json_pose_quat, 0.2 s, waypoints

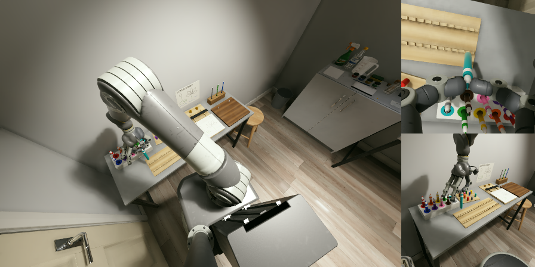R 472 320 948, -18 2 -98, -36 93 9, 3, tips 0 -15 158, 30 98 174, 0 12 160, -30 109 170. Base. Camera 4 129 1703, 48 -21 -85, -40 -92 0
{"arm": {"position": [0.472, 0.320, 0.948], "rotation": [0.086, 0.185, -0.979, -0.029], "gripper": 0.003, "thumb": [0.000, -0.015, 0.158], "index": [0.030, 0.098, 0.174], "middle": [0.000, 0.012, 0.160], "ring": [-0.030, 0.109, 0.170]}, "base": [0.000, 0.000, 0.000]}

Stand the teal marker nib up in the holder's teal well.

{"arm": {"position": [0.508, 0.324, 0.986], "rotation": [0.065, 0.232, -0.970, -0.025], "gripper": 0.000, "thumb": [0.000, -0.010, 0.155], "index": [0.030, 0.095, 0.176], "middle": [0.000, 0.003, 0.155], "ring": [-0.030, 0.105, 0.173]}}
